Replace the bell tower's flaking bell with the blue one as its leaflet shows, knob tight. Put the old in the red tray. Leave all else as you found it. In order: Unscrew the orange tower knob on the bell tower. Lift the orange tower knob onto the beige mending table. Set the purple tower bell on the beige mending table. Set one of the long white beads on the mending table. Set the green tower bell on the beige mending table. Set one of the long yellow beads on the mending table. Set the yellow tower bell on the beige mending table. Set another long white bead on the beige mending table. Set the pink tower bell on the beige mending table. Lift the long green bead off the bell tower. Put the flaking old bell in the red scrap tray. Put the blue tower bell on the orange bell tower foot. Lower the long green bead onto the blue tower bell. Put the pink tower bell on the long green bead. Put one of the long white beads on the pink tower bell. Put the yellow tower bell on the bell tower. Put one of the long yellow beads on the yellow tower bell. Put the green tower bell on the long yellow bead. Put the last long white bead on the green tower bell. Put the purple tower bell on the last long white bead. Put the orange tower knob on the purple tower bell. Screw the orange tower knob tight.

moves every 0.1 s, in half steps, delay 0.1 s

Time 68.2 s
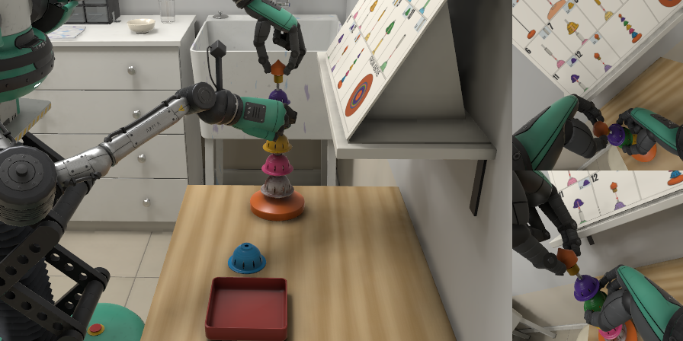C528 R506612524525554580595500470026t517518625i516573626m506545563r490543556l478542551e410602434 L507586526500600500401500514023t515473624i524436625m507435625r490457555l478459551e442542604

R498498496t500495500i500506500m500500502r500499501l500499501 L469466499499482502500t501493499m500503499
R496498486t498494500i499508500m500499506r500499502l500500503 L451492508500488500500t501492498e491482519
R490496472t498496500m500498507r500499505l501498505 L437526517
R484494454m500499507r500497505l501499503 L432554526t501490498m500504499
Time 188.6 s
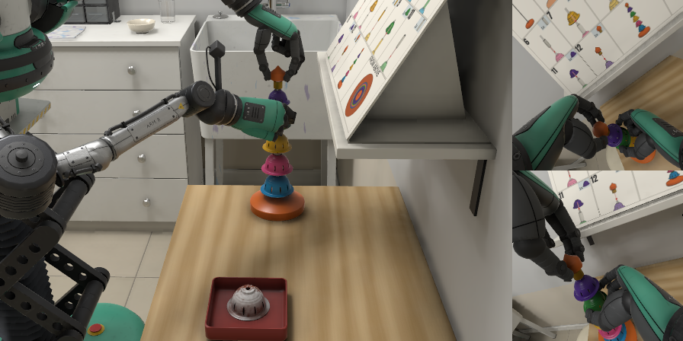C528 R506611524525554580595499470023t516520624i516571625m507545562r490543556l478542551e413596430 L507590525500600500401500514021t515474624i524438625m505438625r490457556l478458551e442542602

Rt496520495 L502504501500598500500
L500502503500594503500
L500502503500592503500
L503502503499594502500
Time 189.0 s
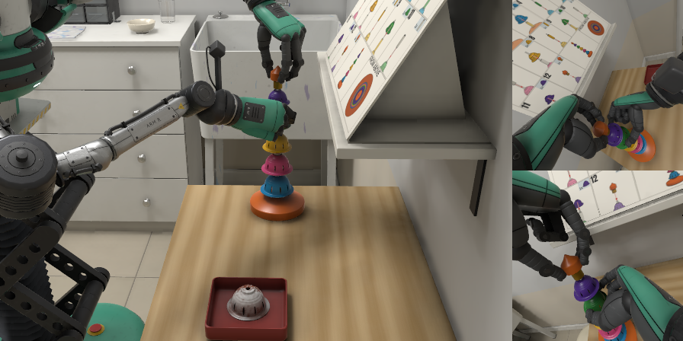C528 R506611524525554580595500470023t516520624i516571625m507545562r490543556l478542551e412596430 L507590525500600501435500576021t515474624i524437625m505438625r490457556l478458551e441548610

L503502503500596500500
L502502504502600501500e522514423
L502502504500588503500
L503502503500564503500t500474491
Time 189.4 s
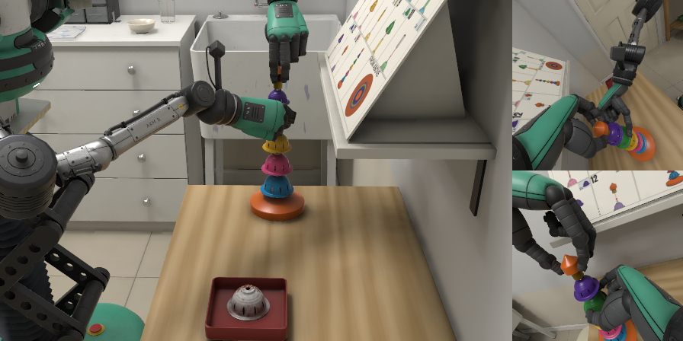C528 R506611524525554580595500470023t516520624i516571625m507545562r490543556l478542551e413596430 L507590525501600500502500600021t516474624i524437625m505438625r490457556l478458551e444554600

L503502503502548501500
L503502503502544501500
L505502504502542501500t500480494i498512496m500509496
L503500503503532500500t500493499i499504499m500503499
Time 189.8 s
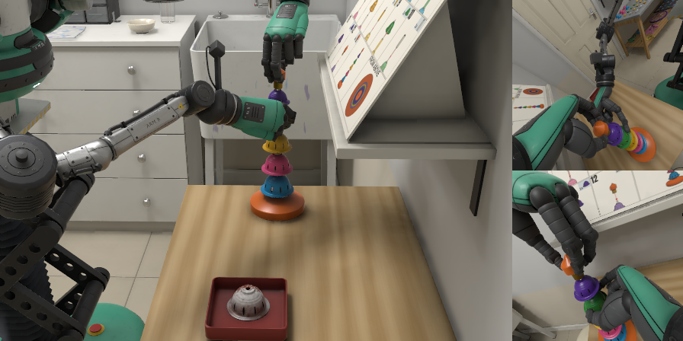C528 R506611524525554580595500470022t516521624i516571625m507545562r490543556l478542551e413596430 L507590525500600499539501592021t516474624i524437625m505438625r490457556l478458551e446553582

L497500503503518500500t500501500i500499500m500499500e482476402
Lt500501500m500499500e485484434
L499500504502502501500t499502500i500499500m500498500
Lt499502500i500498500m500498500e498498499
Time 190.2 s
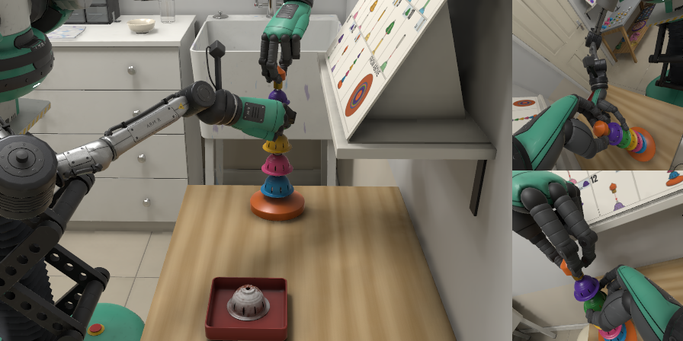C528 R506611524525554580595500470022t515521624i516571625m507545562r490543556l478542551e413596430 L507590525500600499549500587025t517476624i525435626m505436626r490457556l478458551e443548564

Lt499505500i500494500m500493500r500501501l500501501
Lt499504499i499492499m501492499r500501502
Lt499502500i499495500m501492499r500500505l501502505
Rt498520495 Lm501497500r500501504l501501504
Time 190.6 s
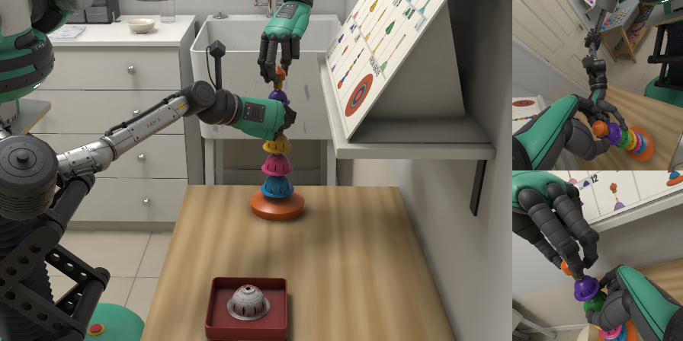C528 R506611524525554580595500470022t515521624i516571625m507545562r490543556l478542551e413596430 L507590526500600500550500587037t516480624i524428625m506428625r490458557l478459552e443548563

Lr500501507l501502504
Lt500499500m500502500l500501504
Lm500501500r500501504l500500504
L506500500500496500500r500500502e506506527
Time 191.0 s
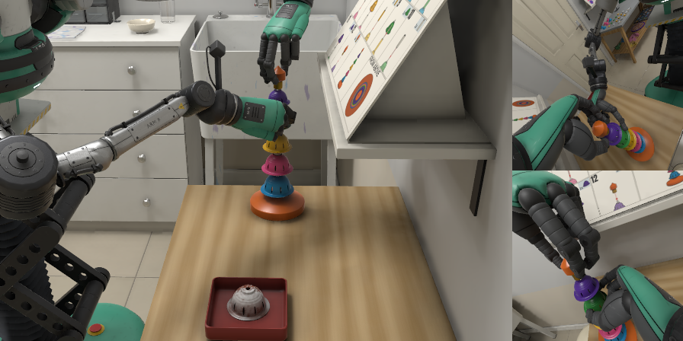C528 R506611524525554580595500470022t516521624i516571625m507545562r490543556l478542551e413596430 L507590525500600500550500587037t515479624i524427626m506427625r490459564l478462558e443548563

L507500498500488500500e516518580
L502502501500482500500
L497504503499478502500
L500498500497478500500
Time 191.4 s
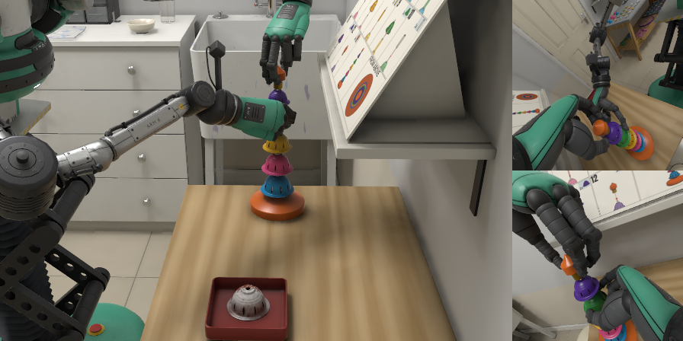C528 R506611524525554580595500470022t516521624i516571625m507545562r490543556l478542551e413596430 L507590525500600501541499591037t515479624i524427626m506427625r490460566l478461560e446551576

L501498498500480500500
L501498498500480500500
L503500500499480502500
L503502503497480500500
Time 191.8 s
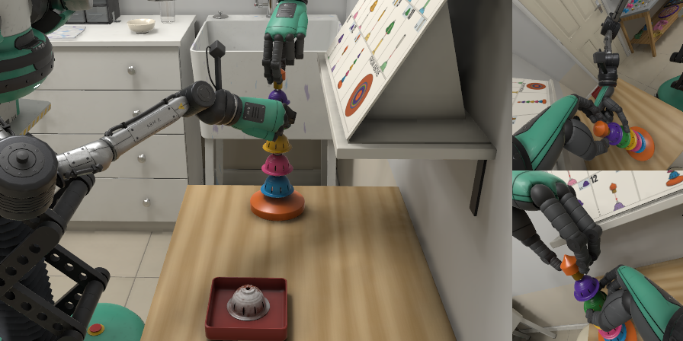C528 R506611524525554580595500470022t516521624i516571625m507545562r490543556l478542551e413596430 L507590525500600500526500597037t515479624i524427626m506427625r490460566l478461560e446553587

L502502501498480499500
L500500500500478500500
L501500498500454500500
L503500500500420500500
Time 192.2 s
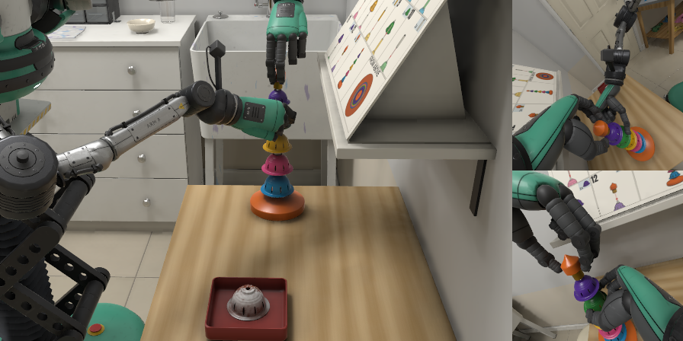C528 R506611524525554580595500470022t516521624i516571625m507545562r490543556l478542551e413596430 L507590525500600500508500600037t515479624i524427626m506427625r490460566l478461560e445554594

L502500501497402500500e477478581
L499500502497402500500
L500500500498404499500
L501500498498404499500
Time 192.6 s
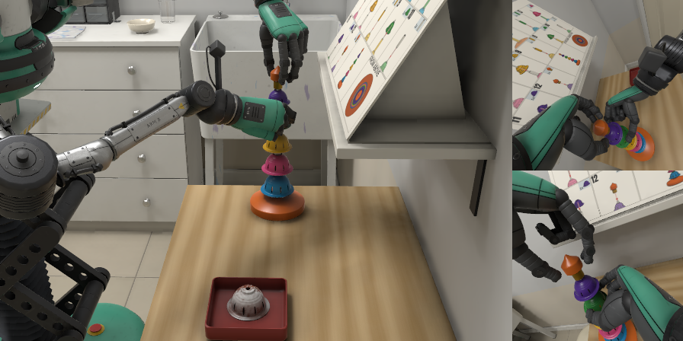C528 R506611524525554580595500470022t516521624i516571625m507545562r490543556l478542551e413596430 L507590526500600500441499581037t515479624i524427626m506427625r490460566l478461560e441550609

L501500498500402500500e497446482
L501500498500398500500
L503498497500392500500e510458437
L503502500500390500500
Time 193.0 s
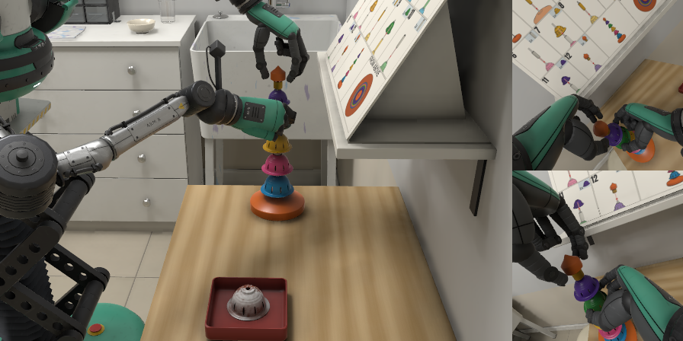C528 R506611524525554580595500470022t516521624i516571625m507545562r490543556l478542551e413596430 L507590525499600499402500519037t515479624i524427626m506427625r490460566l478461560e441540606

L503498500501388498500
L501500498503388500500e512494391
Rt499520495 L501498498502390501500t500498500i500504500m500503500
L500498497502396501500t500495500i500506500m500505500
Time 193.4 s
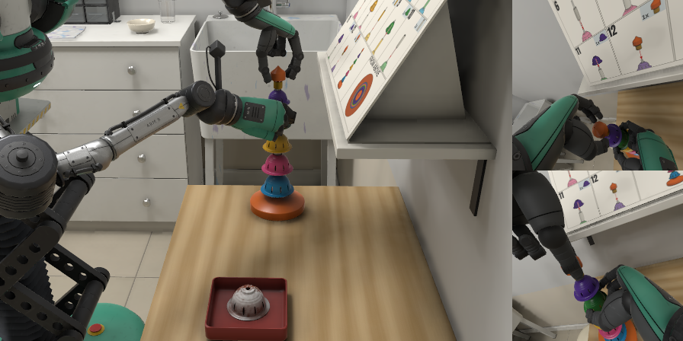C528 R506611524525554580595500470022t516521624i516571625m507545562r490543556l478542551e413596430 L507590525500600499420500440037t515479624i524427626m506427625r490460566l478461560e443537587

L500498497502404501500i500506500m500505500
L498500499502426501500t500496500i500506500m500505500
L496502499500454500500t500501500i500506500m500505500
L497502500500478500500i500506500m500505500
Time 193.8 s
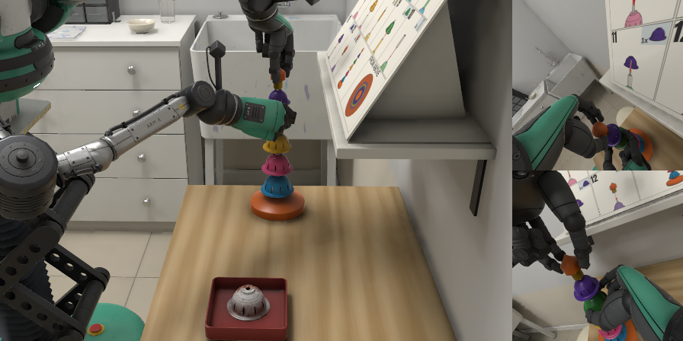C528 R506611524525554580595500470022t516521624i516571625m507545562r490543556l478542551e413596430 L507590525501600500471500404026t515475624i524435626m506433625r490460566l478461560e442542564

L498502499500492503500t500494499i499504499m500503499
Lt501483496i498508497m500507497r500500498l501500498
Lt502473491i498512495m499511494r500500497
L501502498500524500500t502473491i498514495m499513494l501500497
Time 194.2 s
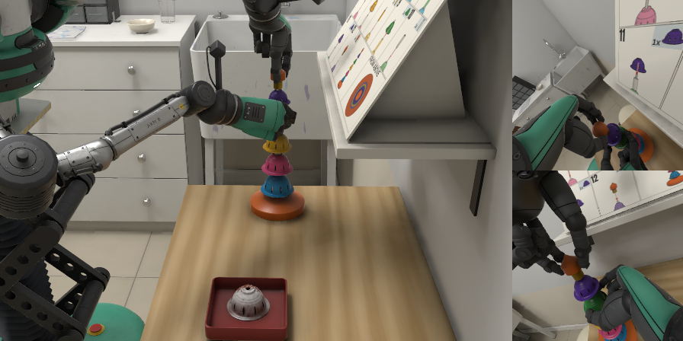C528 R506611524525554580595500470022t516521624i516571625m507545562r490543556l478542551e413596430 L507590525500600500477500403022t515473624i524437626m506434625r490459565l479461559e441543560

L500502500500558500500t502473491i498516495m499514494r500500497
L499502502500580500500t502474491r500500497l501500498
L500504503502594501500l501500498
L502506501502606501500r500500497l500500498
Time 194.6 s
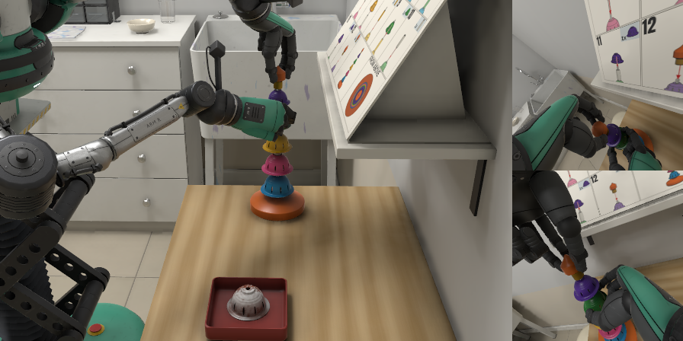C528 R506611524525554580595500470022t516521624i516571625m507545562r490543556l478542551e413596430 L507590525501600500437500422021t515472624i525438626m505435625r490460561l479461556e444540574

L500506503502610501500e492494615
L502506504500612503500i497514495r500499497l500500498
L502506504500612503500
L502506504500610500500r500499498l500499498e486524578
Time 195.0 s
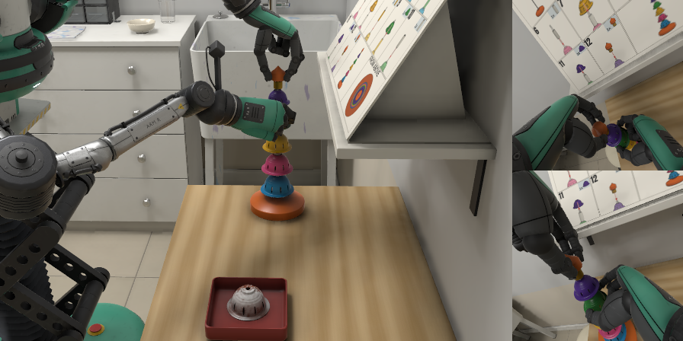C528 R506611524525554580595499470022t516521624i516571625m507545562r490543556l478542551e413596430 L507590525499600500400499494020t516472624i525438626m505435625r490459558l479461553e443539597

L503506505500604500500
L505506504500600500500
L505506504500598500500r500499499l500499499
L505504504500596500500
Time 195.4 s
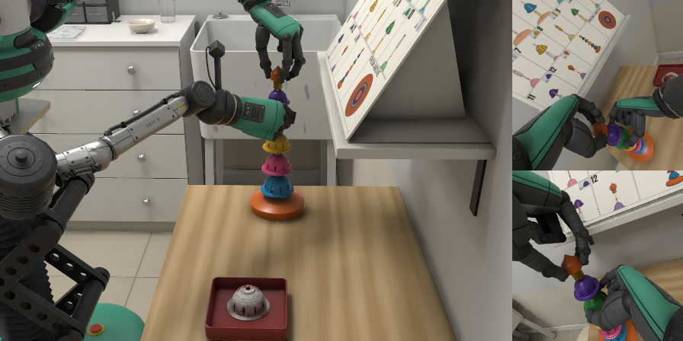C528 R506611524525554580595499470022t516521624i516571625m507545562r490543556l478542551e412596430 L507590525500600501425500566020t516472624i525438626m505435625r490459557l478460552e440546610

L507504504500598500500
L507504504500602500500
L506504502499596502500e521516421
L506504502499580502500
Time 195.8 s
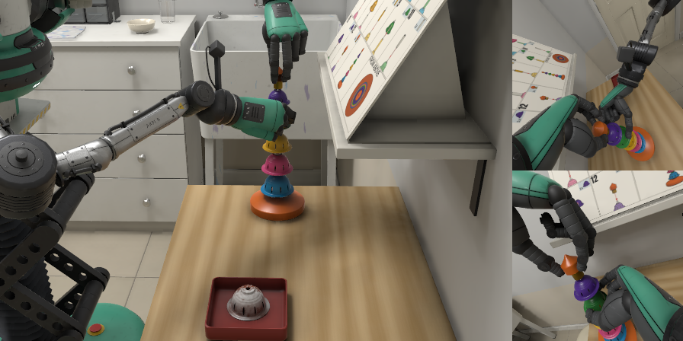C528 R506611524525554580595499470022t516521624i516571625m507545562r490543556l478542551e413596430 L507590525500600501489499599020t517472624i525438626m505436625r490458556l478459551e443554603

L507504501500566500500
L507504501500560500500
L506504500500550500500t499486496i498508497m501506498
L504504498502534501500t499500500i500501500m500501500
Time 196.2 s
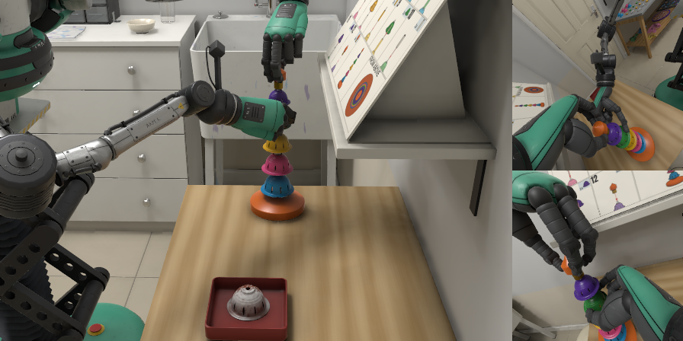C528 R506611524525554580595499470022t516521624i516571625m507545562r490543556l478542551e413596430 L507590525500600499537500593020t517472624i525438626m505436625r490458556l478459551e446553584

L502502501502522501500t499501500i500499500m500499500e482474399
L500502500t499502500i500499500m499499500e484484439
Lt499502500i500499500m500498500e493494475
Re498500499 Lt499502500i500498500m500497500
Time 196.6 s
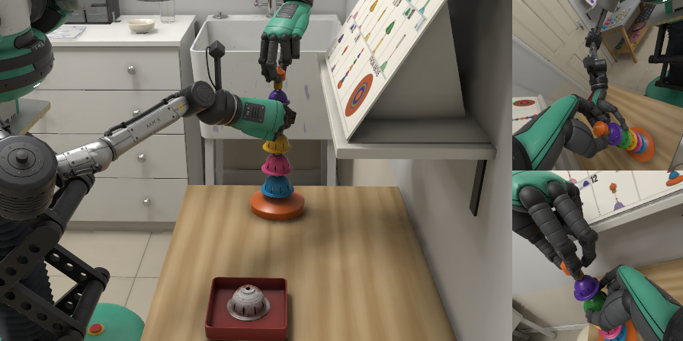C528 R506611524525554580595499470022t516521624i516571625m507545562r490543556l478542551e413596430 L507590525500600500549500587025t518475624i525435626m505434625r490458556l478459551e443548565

Lt498506500i499491500m500493500r500500503l500500502
Lt498504500i499490499m501495500r500501504l500501503
Li498494499r500503505l501502506
L500500500t499500500i499499500r500501506
